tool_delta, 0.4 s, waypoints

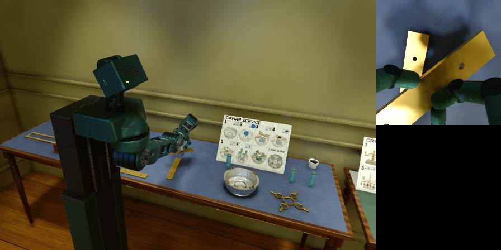R -10 860 1389, 9 99 7, 87 -4 -49, 23, tips 0 -33 138, 1 0 125, -22 13 137. Base. Camera 956, 1 44 90, 100 -3 0

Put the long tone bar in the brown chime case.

R510455468491517492485t500518489i500500501m522487483 B500500500
